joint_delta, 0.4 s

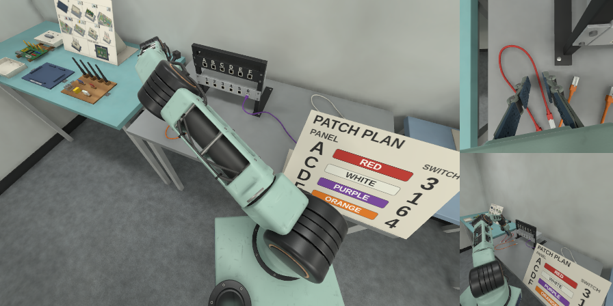R joints -46 70 -38 49 25 52 35, 712 325 46, 37 -8 -92, -22 -98 -1, 30. Torso joints 340. Base. Camera -11 131 642, 53 -3 -85, -6 -100 0

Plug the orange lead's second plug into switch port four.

R424379449674480508571500 B500500500
